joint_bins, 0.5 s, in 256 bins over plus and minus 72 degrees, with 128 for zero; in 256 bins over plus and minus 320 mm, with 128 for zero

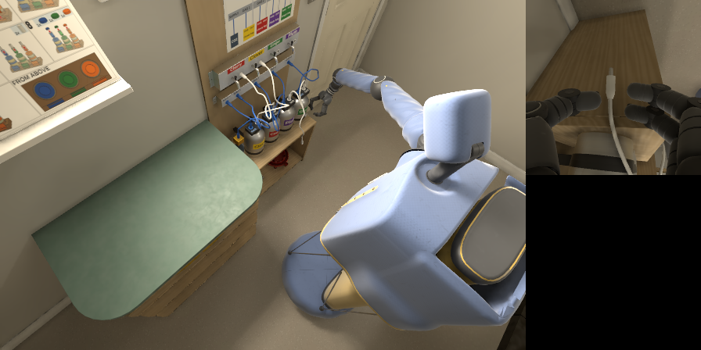R joints 63 44 -108 28 -45 51 -81, 827 -665 502, 15 50 -85, -98 19 -6, 30, tips 0 -27 158, 15 26 160, -15 26 160. Torso joints 641. Base. Camera 135 553 1950, 33 -35 -88, -67 -74 5

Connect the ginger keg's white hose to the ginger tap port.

123 125 135 128 134 121 131 46 128 128 128 128 127 128 128 128 128 128 128 128 128
